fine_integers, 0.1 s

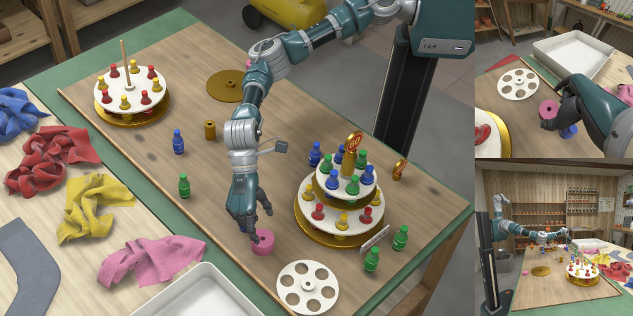R 657 -437 95, 12 41 -91, 96 -28 0, 49, tips 15 3 125, 15 90 125, 6 43 74, -10 40 66, -21 39 59. Base. Camera 1447 -408 1193, -67 -7 -74, -11 99 0
65656,-43709,9455,-22674,-16971,-5013,4922,1478,262,12474,1508,9033,12506,596,4335,7428,-952,4003,6578,-2127,3936,5948,0,0,0

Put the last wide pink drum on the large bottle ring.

65660,-43747,7894,-22693,-16968,-5023,4922,1475,272,12476,1502,9083,12589,583,4358,7377,-954,4008,6591,-2113,3955,5910,-5,1,-5
